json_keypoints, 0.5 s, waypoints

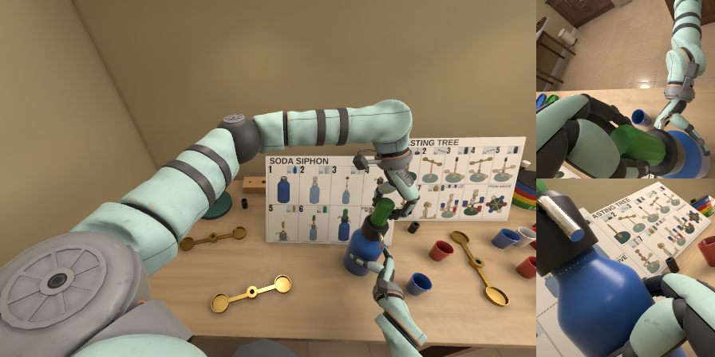R 498 15 90, 44 87 -23, 89 -45 -1, 76, tips 14 -4 104, 20 84 104, 5 85 105. L 501 11 265, 1 19 -98, 10 98 19, 24, tips 12 -18 104, 20 -58 106, 3 -53 105. Base. Head 34 38. Camera 96 49 646, 61 44 -66, 56 -83 -4
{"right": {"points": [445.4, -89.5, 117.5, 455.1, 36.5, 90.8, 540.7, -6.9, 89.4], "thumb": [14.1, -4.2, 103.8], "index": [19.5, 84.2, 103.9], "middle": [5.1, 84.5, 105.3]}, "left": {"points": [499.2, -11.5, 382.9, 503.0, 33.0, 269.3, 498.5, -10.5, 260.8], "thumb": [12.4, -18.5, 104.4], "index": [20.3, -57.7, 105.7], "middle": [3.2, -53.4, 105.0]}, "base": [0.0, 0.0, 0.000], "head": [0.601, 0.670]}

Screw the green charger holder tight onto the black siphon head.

{"right": {"points": [446.3, -90.7, 115.4, 462.7, 31.7, 87.2, 535.1, -5.0, 86.8], "thumb": [13.3, 45.9, 95.9], "index": [17.8, 57.3, 104.9], "middle": [4.5, 58.6, 102.9]}, "left": {"points": [475.3, -0.8, 381.4, 510.2, 15.5, 266.7, 483.2, 4.2, 260.8], "thumb": [16.4, -44.4, 95.4], "index": [17.1, -37.8, 99.0], "middle": [3.9, -44.7, 101.0]}}
